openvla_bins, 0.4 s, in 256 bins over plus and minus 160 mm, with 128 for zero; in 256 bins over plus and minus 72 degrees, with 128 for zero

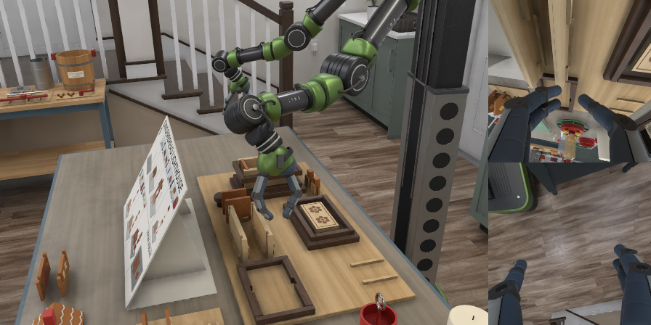R -15 -234 2104, 4 90 44, -100 6 -3, 126, tips 0 -75 146, 12 74 147, -12 74 147. L 76 114 1079, 2 100 1, 98 -2 22, 25, tips 0 22 145, 12 -20 146, -12 -20 147. Base. Camera 699, -4 -90 -44

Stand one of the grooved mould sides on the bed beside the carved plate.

128 128 128 128 128 128 255 128 128 128 128 128 128 128 128 128 129 128 128 128 128 128 50 128 128 128 128 128 128 128 128 128 143 104 124
